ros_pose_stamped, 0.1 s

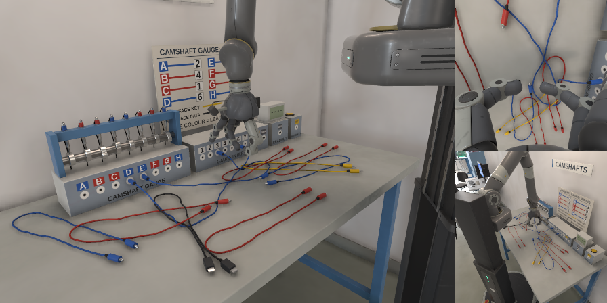R 416 -132 962, 0 -4 -100, 73 -69 2, 29, tips 0 -27 158, 30 125 157, 0 25 160, -30 124 157. Base. Camera 230 698 1255, 25 -91 -33, -97 -25 -4
pose: {position: {x: 0.4159, y: -0.1316, z: 0.9621}, orientation: {x: 0.918, y: 0.395, z: -0.008, w: 0.016}}
gripper: {position: 0.0287}
thumb: {thumb_x: 0.0000, thumb_y: -0.0273, thumb_z: 0.1580}
index: {index_x: 0.0303, index_y: 0.1246, index_z: 0.1569}
middle: {middle_x: 0.0000, middle_y: 0.0247, middle_z: 0.1605}
ring: {ring_x: -0.0303, ring_y: 0.1244, ring_z: 0.1571}
base: {forward: 0.0000, left: 0.0000, turn_left: 0.000}

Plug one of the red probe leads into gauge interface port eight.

pose: {position: {x: 0.3950, y: -0.1691, z: 0.9640}, orientation: {x: 0.972, y: 0.234, z: -0.009, w: 0.010}}
thumb: {thumb_x: 0.0000, thumb_y: -0.0272, thumb_z: 0.1585}
middle: {middle_x: 0.0000, middle_y: 0.0248, middle_z: 0.1604}
ring: {ring_x: -0.0303, ring_y: 0.1247, ring_z: 0.1568}
